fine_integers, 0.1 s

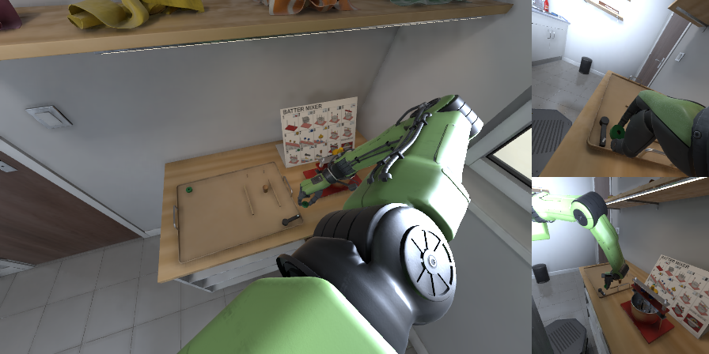R 268 -402 98, -6 24 -97, 55 82 17, 12, tips 15 28 124, 15 66 125, 7 45 63, -10 43 55. Base. Head -41 53. Camera 107 -49 739, 46 -40 -80, -65 -76 0
26833,-40209,9758,-8596,-28767,-3190,1249,1478,2787,12402,1494,6551,12500,680,4522,6258,-991,4287,5542,0,0,0,-7128,9192

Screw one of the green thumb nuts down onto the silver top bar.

27713,-42833,12684,-7412,-28591,-3891,0,1550,4160,12016,1734,5352,12206,681,4524,6251,-989,4290,5534,0,0,-1,-7114,9193
